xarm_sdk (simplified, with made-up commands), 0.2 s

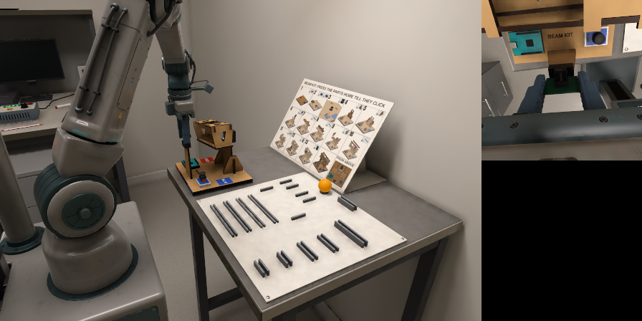R 354 354 1017, 1 0 -100, -2 -100 0, 41. Base. Camera 123 -554 1370, 38 82 -43, 90 -43 -1
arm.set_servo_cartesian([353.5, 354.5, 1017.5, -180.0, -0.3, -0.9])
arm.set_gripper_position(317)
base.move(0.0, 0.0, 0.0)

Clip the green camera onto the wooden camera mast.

arm.set_servo_cartesian([353.5, 354.7, 1018.3, -180.1, -0.8, -0.9])
arm.set_gripper_position(403)
